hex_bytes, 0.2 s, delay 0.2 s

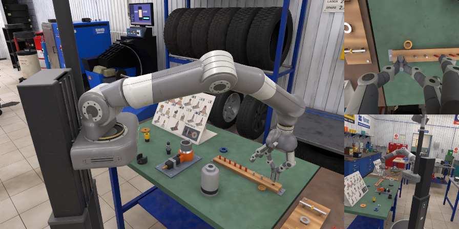R 430 636 870, -2 100 2, -64 -3 77, 6, tips 0 -16 176, 30 97 176, 0 13 178, -30 95 177. Base. Camera 752, -1 40 91, 100 2 0

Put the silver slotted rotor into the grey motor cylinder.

87D96D72B800800800FFF800800800800800800800800800800800800800800800
